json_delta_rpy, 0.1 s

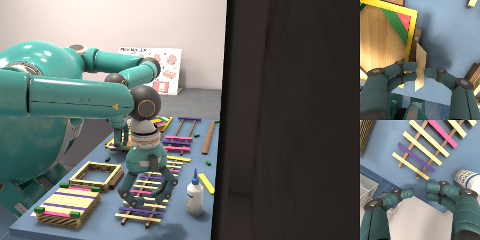R 456 -485 870, 1 1 -100, 88 47 1, 20, tips 0 -19 129, 12 18 131, -12 18 131. L 319 -102 824, 1 6 -100, -1 -100 -6, 12, tips 0 16 129, 12 -13 131, -12 -13 131. Base. Camera 522 -1040 1272, 1 94 -34, 100 -1 0

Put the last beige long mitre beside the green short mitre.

{"left": {"position": {"x": 14.8, "y": 13.6, "z": 2.1}, "rotation": {"roll": -0.5, "pitch": 0.0, "yaw": 7.7}, "grip": 0.00}}
